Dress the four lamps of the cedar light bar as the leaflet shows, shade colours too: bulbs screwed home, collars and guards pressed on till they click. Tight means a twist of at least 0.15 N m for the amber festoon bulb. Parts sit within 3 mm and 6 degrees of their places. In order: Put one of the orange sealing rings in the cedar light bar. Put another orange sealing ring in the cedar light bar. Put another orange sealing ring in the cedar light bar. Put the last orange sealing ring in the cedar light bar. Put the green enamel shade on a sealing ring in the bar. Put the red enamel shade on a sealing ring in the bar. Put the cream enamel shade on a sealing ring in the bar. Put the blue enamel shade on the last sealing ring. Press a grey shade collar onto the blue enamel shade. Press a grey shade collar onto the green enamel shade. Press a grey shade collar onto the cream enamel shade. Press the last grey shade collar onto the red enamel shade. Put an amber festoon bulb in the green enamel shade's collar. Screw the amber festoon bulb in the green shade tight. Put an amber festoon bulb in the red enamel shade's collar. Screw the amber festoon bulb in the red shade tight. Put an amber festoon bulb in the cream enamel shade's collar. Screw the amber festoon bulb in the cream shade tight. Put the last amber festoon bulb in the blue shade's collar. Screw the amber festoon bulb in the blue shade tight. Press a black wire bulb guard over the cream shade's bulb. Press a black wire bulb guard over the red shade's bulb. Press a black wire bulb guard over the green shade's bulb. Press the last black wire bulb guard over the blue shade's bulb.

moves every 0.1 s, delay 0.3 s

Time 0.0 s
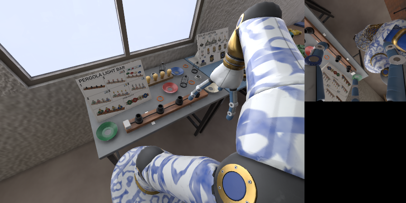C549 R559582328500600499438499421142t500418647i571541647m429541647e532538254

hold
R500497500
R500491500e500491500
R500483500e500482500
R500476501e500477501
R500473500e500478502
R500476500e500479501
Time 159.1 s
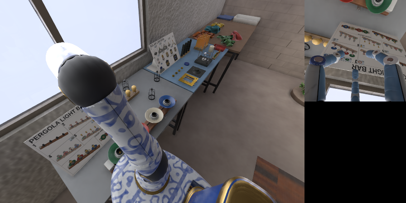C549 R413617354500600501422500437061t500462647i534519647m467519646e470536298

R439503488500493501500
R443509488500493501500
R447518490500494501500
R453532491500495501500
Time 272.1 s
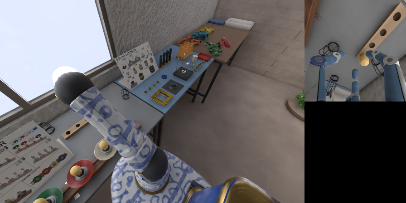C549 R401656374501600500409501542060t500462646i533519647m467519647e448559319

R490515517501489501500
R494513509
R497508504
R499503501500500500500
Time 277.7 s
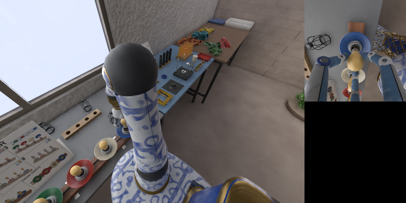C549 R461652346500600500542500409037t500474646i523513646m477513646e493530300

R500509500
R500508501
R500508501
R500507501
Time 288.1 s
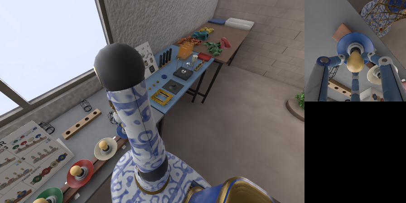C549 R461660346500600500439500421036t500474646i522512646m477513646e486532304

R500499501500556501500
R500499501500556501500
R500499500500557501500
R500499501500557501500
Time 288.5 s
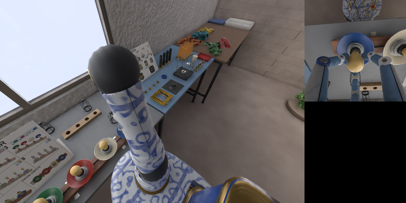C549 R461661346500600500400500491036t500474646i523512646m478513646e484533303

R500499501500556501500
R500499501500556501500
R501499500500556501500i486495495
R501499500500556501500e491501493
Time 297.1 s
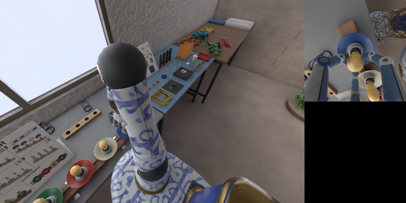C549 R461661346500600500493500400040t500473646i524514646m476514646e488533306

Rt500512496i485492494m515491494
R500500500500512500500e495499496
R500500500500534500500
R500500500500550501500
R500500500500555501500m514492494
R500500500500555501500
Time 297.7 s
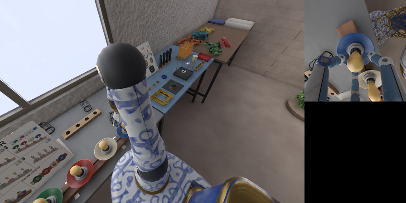C549 R461661346500600500480500402036t500475646i523513646m477513646e486533305

R500500500500556500500
R500500500499556500500
R500500500499555501500
R500500500500555501500
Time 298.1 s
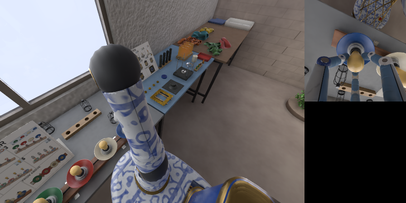C549 R461661346500600500415500447036t500475646i523513646m477513646e484533303

R500500500500555501500
R500500500500556501500
R500500501500556501500
R500500501500555501500
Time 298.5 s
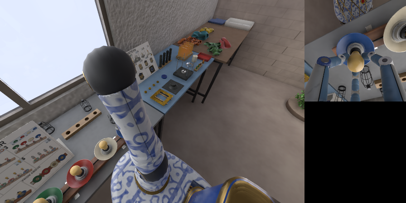C549 R461661346500600500404500526036t500475646i523513646m478513646e481533302

R500500501500555501500
R500500501500555501500e488502493
R500500501500555501500
R500500501500556500500i485495494m513491494
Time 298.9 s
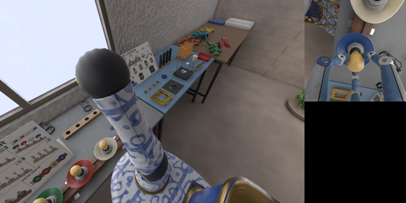C549 R461661346500600500454500589036t500475646i523512646m478513646e478533300

R500500501500556500500
R500500501500555501500
R501500501500555501500
R501500501500555500500
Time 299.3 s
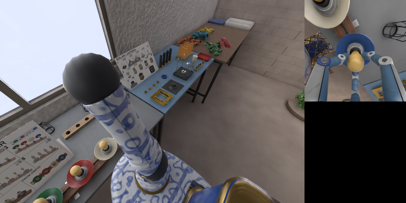C549 R461662346500600500534500594036t500475646i523512646m478513646e473535297

R501500500500555500500
R501500500500555500500
R501500500500556500500
R501500500501556500500
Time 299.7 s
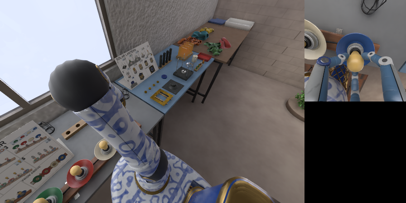C549 R461662346500600499592500539036t500475646i523513646m477512646e467537294

R501500500501555500500
R501500500500555500500
R501500500500555500500e474516487
R501500500500555500500
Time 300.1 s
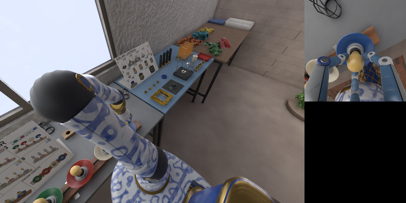C549 R461662346500600500591500458036t500475646i523513646m477512646e459540290

R501500499500556501500i484499495m511487494
R501500499500544501500i483501495m509485494
R500499500500522500500t500512495i484502495m507481494
R500500500500498500500
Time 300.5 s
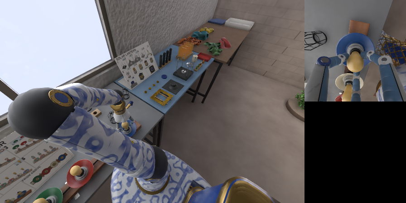C549 R461662346500600500532500405036t500475646i524508645m481518646e449547285

Rm506480494
R500499500
hold
Ri488498495m507481493
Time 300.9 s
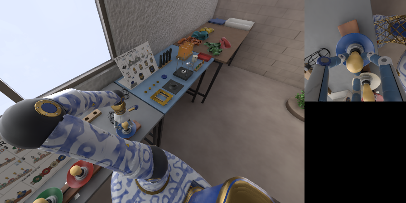C549 R461662346499600500510500400035t500474646i521512645m480517646e447548284

hold
R499499500500510500500
R499499500500521500500i489497496
R500499500500518500500
Ri486498496m512489494
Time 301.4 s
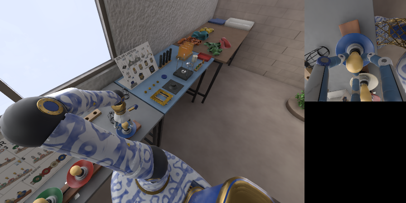C549 R461662346499600500509501400035t500474646i520513645m478515646e446549284

R501499499500503500500i484499495m513494495
hold
Rm514494495
Rt500509496i487499495m512495495
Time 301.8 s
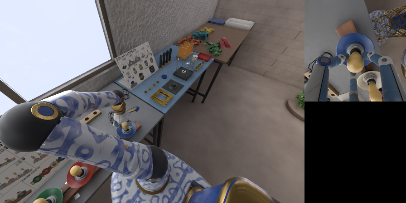C549 R461662346500600501489501401035t500475646i523511646m475507645e444551283

R500498499t500504499i494500499m505498499
R500497499t500499500i501500500m500499500
Rt500499500m499500500
R501498499t500498500i501501500m498501500
Rt500498499i501502499m498501499
R500498500t500497499i503503499m497502499
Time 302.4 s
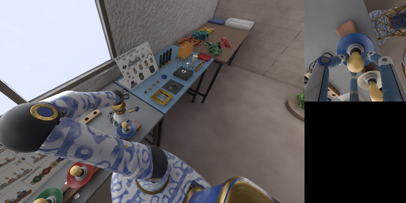C549 R461662346500600501488501401038t500474646i525511646m474509646e445551283

R500495500t500497500i503502500
R500490500t500498500e498502493
R500481502500499500500t500498501i501502501m500503501e493507488
R499472505500498500500m501504501e490511485
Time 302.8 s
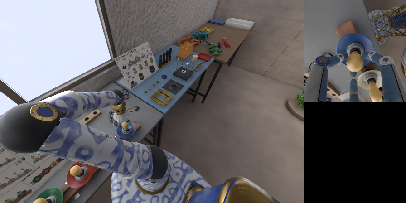C549 R461661346500600501488501401043t500471646i526513645m472510646e445550282

R498471513500493500500t500498501m501505501e494507496
R496476523499486500500i501501500
R495485529499475499500t500499500i501501500
R494494530500464499500
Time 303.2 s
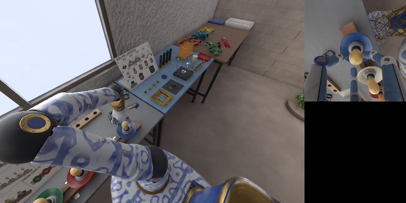C549 R461652348500600501490501400048t500468646i528515646m471513646e442553277

R495499527501458500500
R496501524501457500500e519487526
R496501522501457500500
R496501521500457500500m500501500
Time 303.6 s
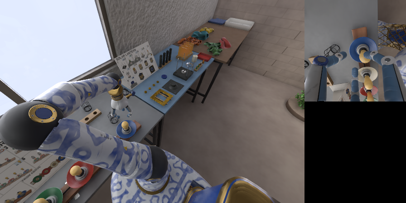C549 R458647360500600500532500405049t500467647i529516646m472516646e446549289

R496501520500457500500
R496502520501457500500
R497501520501457500500
R496501521501457500500
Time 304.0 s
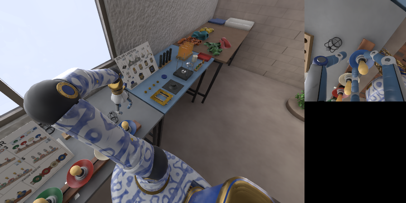C549 R457647369500600499583500444050t500467647i529516646m472516646e452546299

R496502521501456500500
R496502520500456500500
R497501520500457499500
R497502521501457500500e504505518
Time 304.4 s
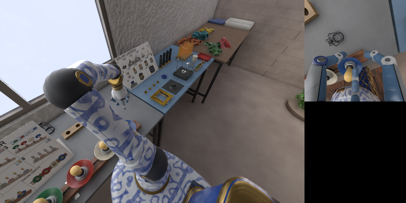C549 R455648378500600500600500505050t500467647i529516646m472517646e456546308

R496502521501457500500
R496501520500457500500
R496501520500457500500
R496502521501457500500
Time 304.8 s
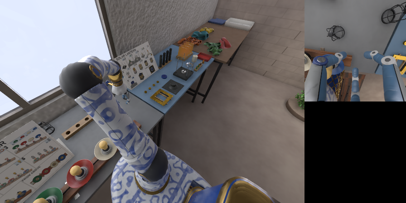C549 R453649387500600500576500565050t500467647i529516646m472517646e458549316

R496502521501457500500
R496502520500457500500
R496502520500457499500
R496501521501456499500
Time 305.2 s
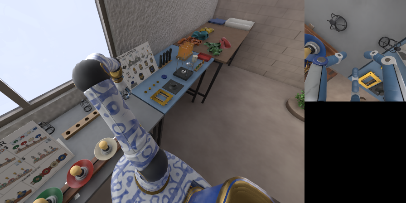C549 R451650396500600500522500598050t500467647i529516646m472517646e462552324

R496502520500456500500
R497502521500457500500
R497502521500457500500
R496501520501457500500
